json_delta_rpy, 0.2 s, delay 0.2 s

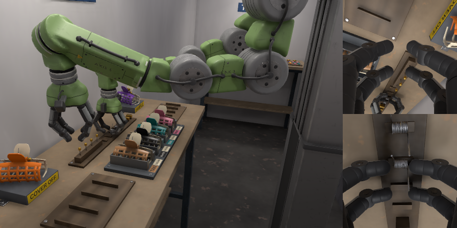R 603 -16 868, 0 0 -100, -100 1 0, 19, tips 18 -17 130, 18 18 131, -18 17 131, -18 -17 130. L 529 317 1021, 1 -18 -98, 93 35 -6, 15, tips 19 15 146, 18 -16 147, -18 -16 147, -18 16 147. Base. Camera 127 899 1333, 23 -91 -35, -96 -26 4

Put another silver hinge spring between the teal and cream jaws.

{"right": {"grip": 0.06, "thumb": {"thumb_x": 0.0, "thumb_y": 3.1, "thumb_z": 0.0}, "index": {"index_x": 0.0, "index_y": -2.7, "index_z": 0.0}, "middle": {"middle_x": 0.0, "middle_y": -1.5, "middle_z": 0.0}, "ring": {"ring_x": 0.0, "ring_y": 2.7, "ring_z": 0.0}}}
